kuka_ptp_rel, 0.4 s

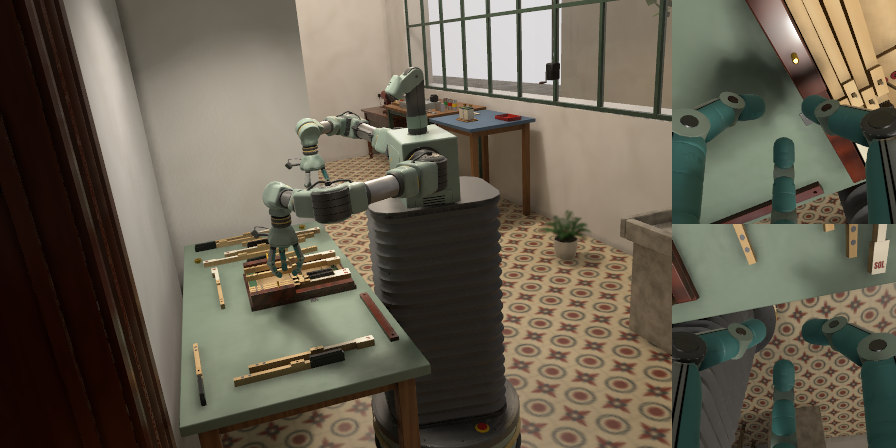R joints 112 69 -98 126 -116 117 -40, 370 -331 221, 0 0 -100, -53 -85 0, 32, tips 0 -24 147, 20 12 147, -21 12 146. L joints 93 40 -97 106 -121 96 -43, 499 174 121, 6 -5 -100, 16 -99 5, 34, tips 0 24 147, 21 -12 147, -23 -13 148. Torso joints 349. Base. Camera 396 1760 771, -4 -95 -31, -99 8 -12

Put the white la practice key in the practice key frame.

R: GRIP(31.8)
L: PTP_REL {A1 1.90, A2 11.72, A3 -2.88, A4 -1.46, A5 1.52, A6 -0.15, A7 -12.90}
L: GRIP(32.7)
